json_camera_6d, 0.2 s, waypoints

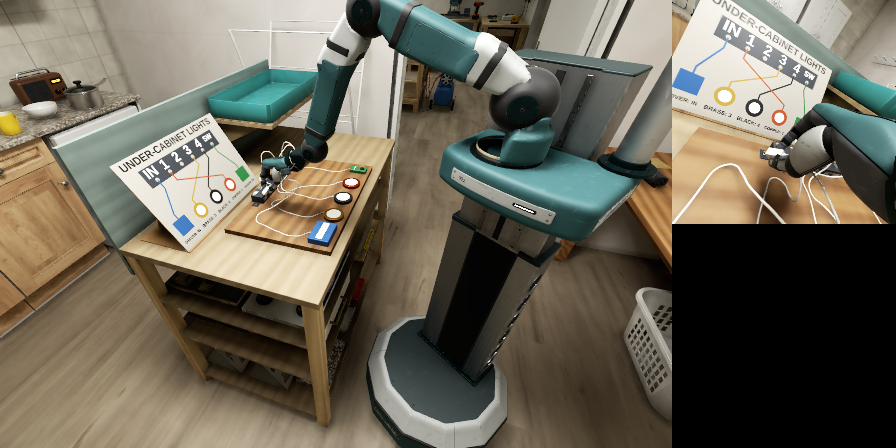R -223 -118 1010, -35 74 57, -73 -60 33, 2, tips 16 34 124, 16 58 126, 7 45 63. Base. Camera 644, -2 -78 -62
{"arm": {"position": [-0.223, -0.118, 1.010], "rotation": [-0.585, 0.307, -0.750, -0.732, -0.597, 0.327], "gripper": 0.002, "thumb": [0.016, 0.034, 0.124], "index": [0.016, 0.058, 0.126], "middle": [0.007, 0.045, 0.063]}, "base": [0.000, 0.000, 0.000]}

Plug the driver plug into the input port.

{"arm": {"position": [-0.227, -0.125, 1.013], "rotation": [-0.520, 0.459, -0.720, -0.814, -0.522, 0.255], "gripper": 0.000, "thumb": [0.016, 0.040, 0.123], "index": [0.017, 0.050, 0.123], "middle": [0.007, 0.045, 0.063]}, "base": [0.000, 0.000, 0.000]}
